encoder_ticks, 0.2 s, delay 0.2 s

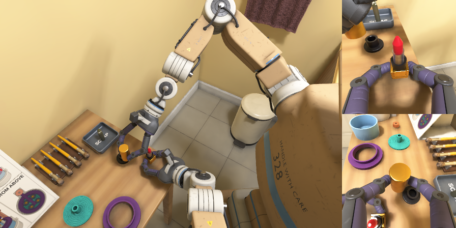R joints -45 139 37 114 -9 -5 -155, 531 -167 87, 57 54 -61, 69 -72 1, 23, tips 0 -20 146, 0 20 146. L joints 94 -7 -106 91 -24 -45 -152, 460 -180 17, 60 -64 -48, -73 -68 0, 20, tips 0 19 144, 0 -18 146. Torso joints 332. Base. Camera 417 152 666, -5 -63 -78, -100 7 1
1534,3631,2472,3340,1948,1991,289,23,0,-20,146,0,20,146,3114,1971,845,3086,1778,1541,324,20,0,19,144,0,-18,146,332,0,0,2048

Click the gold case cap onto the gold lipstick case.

1683,3514,2451,3527,1853,1965,315,8,0,-1,138,0,-8,134,3110,1970,840,3082,1780,1545,322,5,0,-23,117,0,39,89,332,0,0,2048
